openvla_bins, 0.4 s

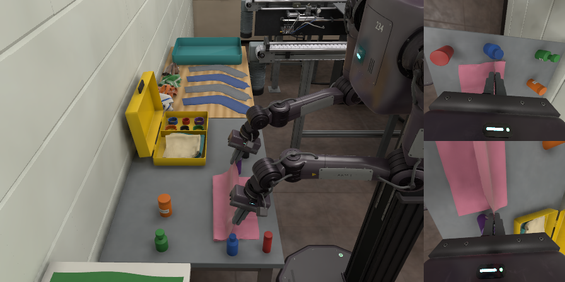R 83 76 1279, -35 75 56, -94 -30 -18, 2. L 77 244 1046, -35 75 56, -94 -30 -19, 2. Base. Camera 905, -2 -81 -59

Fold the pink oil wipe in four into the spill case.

143 139 136 128 120 139 1 144 138 136 127 120 138 2 128 128 128
